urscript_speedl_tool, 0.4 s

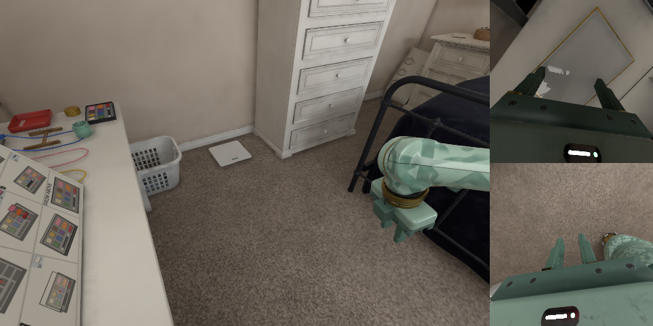R 325 433 306, 27 96 5, 24 -2 -97, 28. L -665 461 180, -29 94 19, 55 0 83, 95. Base. Camera 488, 0 62 78, 100 0 0

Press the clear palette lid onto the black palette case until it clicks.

speedl(in_tool([0.000, 0.000, 0.000, 0.00, 0.00, 0.00]), a=5) # right
rq_move(191) # right
speedl(in_tool([-0.044, -0.041, -0.016, -0.09, 0.00, 0.21]), a=5) # left
rq_move(36) # left
set_base([0.000, 0.000, 0.000])
